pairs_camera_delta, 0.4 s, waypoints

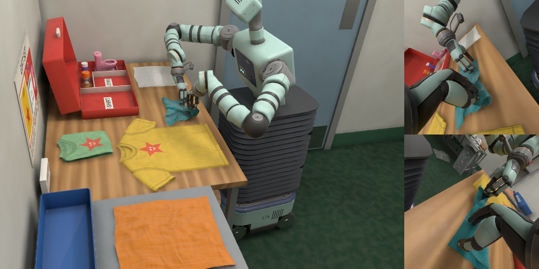R -97 -164 1831, -7 83 55, 24 55 -80, 43, tips 13 11 105, 18 67 106, 3 67 106. L -40 -117 1705, -7 83 55, 58 48 -66, 0, tips 13 -35 103, 18 -48 105, 4 -47 105. Base. Camera 1671, 7 -84 -55

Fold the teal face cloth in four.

R: position x=+0 y=+9 z=+5 rotation rx=-0.1 ry=+0.0 rz=+0.0 grip=+1 thumb thumb_x=+0 thumb_y=+0 thumb_z=+0 index index_x=+0 index_y=-1 index_z=+0 middle middle_x=+0 middle_y=+0 middle_z=+0 | L: position x=+0 y=+0 z=+0 grip=+1 thumb thumb_x=+1 thumb_y=-8 thumb_z=-3 index index_x=-1 index_y=+7 index_z=-2 middle middle_x=+0 middle_y=+2 middle_z=-1 | base forward=+0 left=+0 turn_left=+0.0
